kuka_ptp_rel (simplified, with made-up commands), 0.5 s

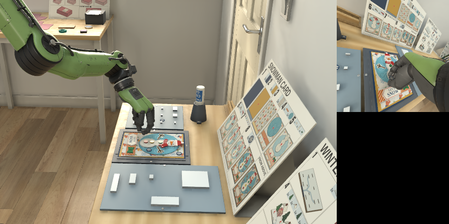R joints -6 37 76 -83 106, 310 -538 42, -2 -2 -100, -29 -96 3, 9, tips 15 34 125, 24 58 126, 7 58 125, -10 42 58. Torso joints 854. Base. Camera -663 -1015 645, 83 33 -45, 38 -92 2

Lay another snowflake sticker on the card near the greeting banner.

PTP_REL {A1 3.52, A2 0.06, A3 -6.20, A4 7.08, A5 -12.15}
GRIP(0.0)
